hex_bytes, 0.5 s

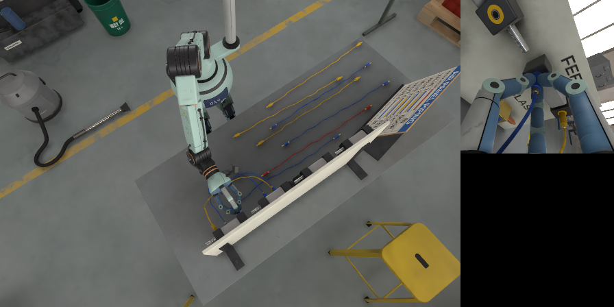R -62 991 171, 56 10 -82, -69 -50 -53, 6, tips 0 -11 145, 9 4 145, -10 6 146. Base. Camera 2083, -8 93 36, 100 8 0

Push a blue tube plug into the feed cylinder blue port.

805806833800800800D63800800800800800800800800800800800800
